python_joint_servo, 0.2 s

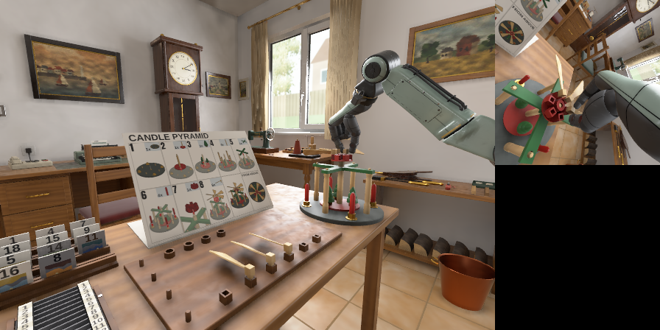R joints -32 3 131 -28 -101 2, 495 142 206, 6 -31 -95, 99 17 1, 5, tips 19 39 148, 21 74 151, 8 53 81, -13 50 73. Torso joints 670. Camera -105 724 273, 92 -35 -16, -35 -94 -1
arm.servo_j([-0.550, 0.052, 2.282, -0.486, -1.754, 0.039])
arm.gripper.move(0.005)
arm.move_thumb(0.019, 0.039, 0.148)
arm.move_index(0.021, 0.074, 0.151)
arm.move_middle(0.008, 0.053, 0.081)
arm.move_ring(-0.013, 0.050, 0.073)
torso.move(0.670)

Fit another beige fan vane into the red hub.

arm.servo_j([-0.506, 0.041, 2.296, -0.415, -1.717, -0.043])
arm.gripper.move(0.006)
arm.move_thumb(0.019, 0.039, 0.149)
arm.move_index(0.021, 0.074, 0.150)
arm.move_middle(0.008, 0.053, 0.084)
arm.move_ring(-0.013, 0.049, 0.079)
